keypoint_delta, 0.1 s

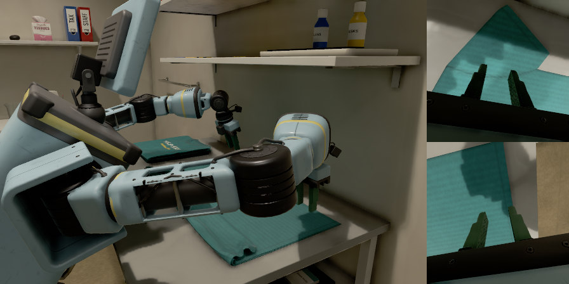R 246 372 718, 9 99 6, 51 0 -86, 35. L 85 355 1197, 29 94 17, 50 0 -87, 37. Base. Camera 1236, 0 27 96, 100 0 0

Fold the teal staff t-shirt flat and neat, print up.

R520507511515498510516498510 L516511507523489513523489513
